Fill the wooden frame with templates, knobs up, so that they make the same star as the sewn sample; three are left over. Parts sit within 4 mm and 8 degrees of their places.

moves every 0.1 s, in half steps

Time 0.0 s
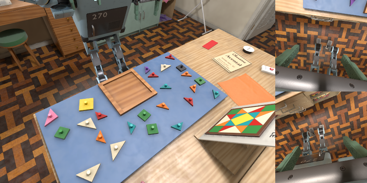C551 R444572438501600500414500448110e384535393 L516590456500600500415500448110e579547498

hold
B502498501
B507494502
B513488504
B520482506
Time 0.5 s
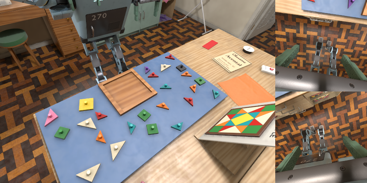C551 R444571434501600500415500447110e384535389 L516590452500600500415500447110e578547496

B526477508
B531472510
B535469511
B538467512
B540465513
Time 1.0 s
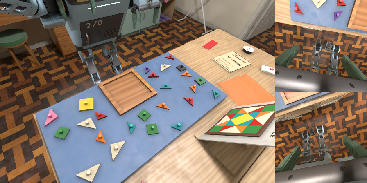C551 R443572409501600500417500444110e385535364 L514590431500600500417500444110e575547478

B540465513
B539466513
B537468512
B534470511
B529474509
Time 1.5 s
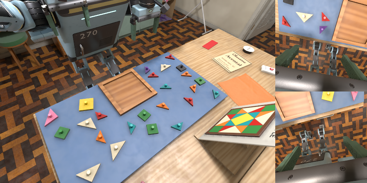C551 R443572383501600500420501440110e387535335 L513590407500600501420501440110e571547457

B524478507
B518484506
B512490504
B505496502
hold
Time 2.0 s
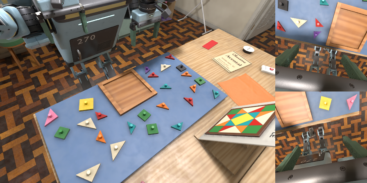C551 R444572373501600500421501439110e389535323 L513590399500600501421501439110e570547448

hold
hold
hold
hold
hold
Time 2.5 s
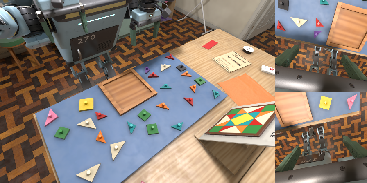C551 R444572374501600500421501439110e389535323 L513590399500600501421501439110e570547449

hold
R497512484500500500460 L514512503500500500460
R497526464500500500460 L530526507500500500460
R494542442500500500460 L546544512500500500460
R493554428500500500460 L559560516500500500460
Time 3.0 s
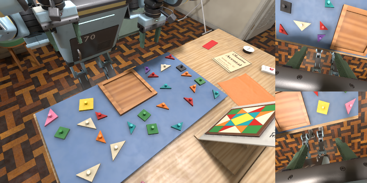C551 R443578365501600500421501439066e384541320 L520597402500600500421500439066e573552454

R491560422500500500460 L563568518500500500460
R491562420500500500464e448558494 L565570516500500500464e518544563
R491564420e452552500 L565574518
R491564420e456552502 L563574518
R493566420e458548504 L557570514
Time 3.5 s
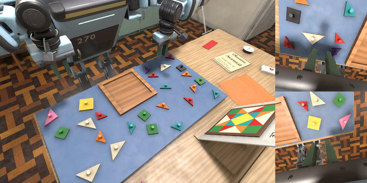C551 R440596343501600501421501439023e371558318 L537617407500600501421500439022e578565470

R493566420498498500500e462540505 L548562512
R493568418 L536546509498498498500
R491570418 L524532507
R491570420 L510514502
R493570420 L504504500500500500500
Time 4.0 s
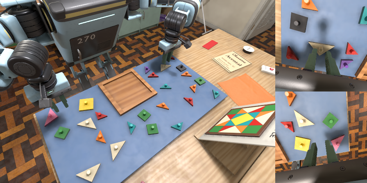C551 R438614322500600500421500439023e362568320 L544626408500600500421500439022e578570477

R493564430 L500500500
R494556440
R496540456
R499526470
R501514484
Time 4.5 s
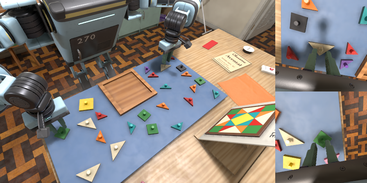C551 R437626309500600500421500439023e361573320 L544626409500600500421500439022e578570478

hold
hold
hold
hold
L498516502
L496532502500502500500
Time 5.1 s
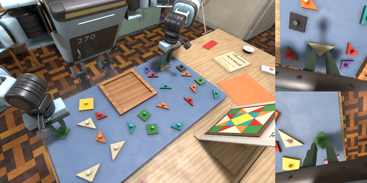C551 R437626309500600500421500439023e361573320 L544628409500600500421500439022e578571478

L498534502
L500524500
L500516500
L500508500
hold
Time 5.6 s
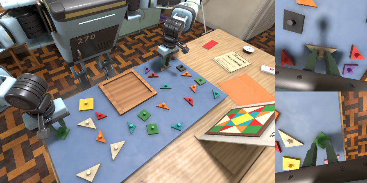C551 R437626309500600500421500439023e361573320 L544633409500600500420500439022e578573478

hold
L500500500500500500478
hold
hold
hold
L500496500
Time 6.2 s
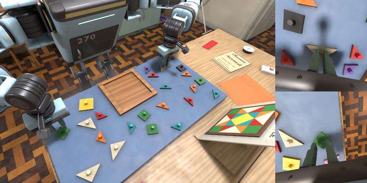C551 R437626309500600500421500439023e361573320 L544633409500600500420500439010e578573478

L498476498
L496456494
L487452480
L475460465502502500500
L460474441e497480420
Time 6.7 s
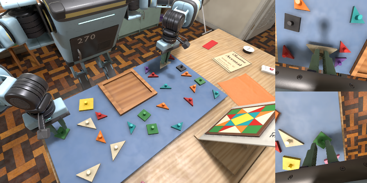C551 R437626309500600500421500439023e361573320 L540623403500600501420501440010e578570472

L449488424500502500500
L443494418
L443496418500502500500
L443498418
L443500418498502500500e462494405
